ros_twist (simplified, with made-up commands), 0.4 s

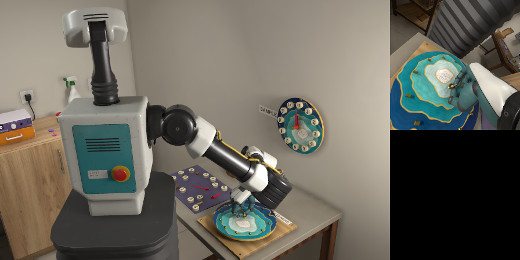R 243 -397 843, 0 1 -100, -44 90 1, 3, tips 18 31 107, 19 55 108, 6 44 68, -10 42 60, -22 40 54. Base. Camera -921 -240 1729, 91 1 -41, -1 -100 -4

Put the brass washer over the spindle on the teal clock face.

twist: {linear: {x: 0.002, y: 0.001, z: -0.016}, angular: {x: 0.00, y: 0.00, z: 0.00}}
gripper: {position: 0.000}
thumb: {thumb_x: 0.000, thumb_y: 0.000, thumb_z: 0.000}
index: {index_x: 0.000, index_y: 0.000, index_z: 0.000}
middle: {middle_x: 0.000, middle_y: 0.000, middle_z: 0.000}
ring: {ring_x: 0.000, ring_y: 0.000, ring_z: 0.000}
little: {little_x: 0.000, little_y: 0.000, little_z: 0.000}
cmd_vel: {linear: {x: 0.000, y: 0.000}, angular: {z: 0.000}}
